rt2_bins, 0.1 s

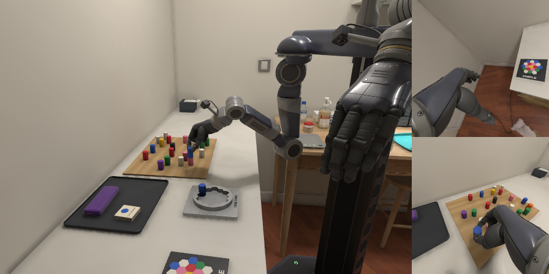R 393 -413 116, 51 -8 -85, -14 -99 0, 8, tips 15 32 124, 16 64 125, 7 45 63, -10 42 56, -22 42 51. L 559 240 353, 0 0 -100, -100 0 0, 96, tips 15 12 123, 21 -106 124, 4 -106 125, -13 -107 122, -28 -104 102. Base. Camera 957 401 522, -58 -74 -34, -79 62 -1

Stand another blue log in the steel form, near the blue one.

0 131 146 128 128 126 139 255 128 128 128 128 128 128 128 128 128 128 128 128 128 128 128 128 128 128 128 128 128 0 128 128 128 128 128 128 128 128 128 128 128 128 128 128 128 128 128 128
